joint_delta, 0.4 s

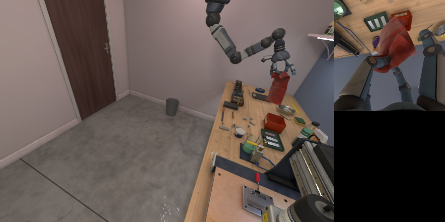R joints 23 43 99 0 -112 -42, 526 -222 1264, 45 -19 -87, 86 37 36, 6, tips 0 -7 145, 89 0 145, -2 14 148, -89 0 145. Torso joints 675. Base. Camera -40 -1320 1503, -15 82 -56, 97 24 10

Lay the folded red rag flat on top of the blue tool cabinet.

R500500501499500502494t500511494i500500500m502478487r500500500 B388434457
